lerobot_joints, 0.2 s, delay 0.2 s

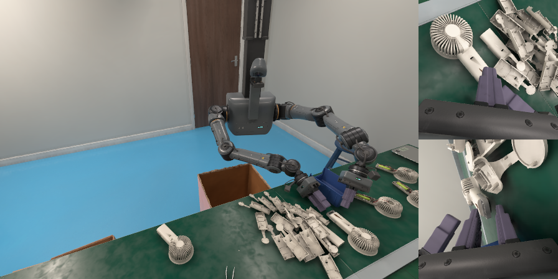R joints 70 -4 -68 59 -12 -42 -21, 754 174 777, 86 38 -34, -32 -14 -94, 27. L joints 109 17 -124 34 -40 45 -69, 803 216 839, 47 -44 -76, -45 -86 22, 0. Torso joints 85. Base. Camera 1348 -307 1452, -87 1 -48, 2 100 -3
{"right_j1.pos": 70.3, "right_j2.pos": -3.9, "right_j3.pos": -67.9, "right_j4.pos": 58.6, "right_j5.pos": -11.6, "right_j6.pos": -41.6, "right_j7.pos": -21.0, "right_grip.pos": 28, "left_j1.pos": 109.3, "left_j2.pos": 17.3, "left_j3.pos": -124.4, "left_j4.pos": 34.1, "left_j5.pos": -39.9, "left_j6.pos": 45.2, "left_j7.pos": -68.8, "left_grip.pos": 0, "t1.pos": 84.7, "forward.pos": 0.0, "left.pos": 0.0, "turn_left.pos": 0.0}

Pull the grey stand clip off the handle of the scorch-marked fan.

{"right_j1.pos": 70.6, "right_j2.pos": -4.2, "right_j3.pos": -67.7, "right_j4.pos": 58.0, "right_j5.pos": -11.8, "right_j6.pos": -41.3, "right_j7.pos": -21.0, "right_grip.pos": 28, "left_j1.pos": 109.3, "left_j2.pos": 17.3, "left_j3.pos": -124.4, "left_j4.pos": 34.1, "left_j5.pos": -39.9, "left_j6.pos": 45.1, "left_j7.pos": -68.8, "left_grip.pos": 0, "t1.pos": 84.7, "forward.pos": 0.0, "left.pos": 0.0, "turn_left.pos": 0.0}
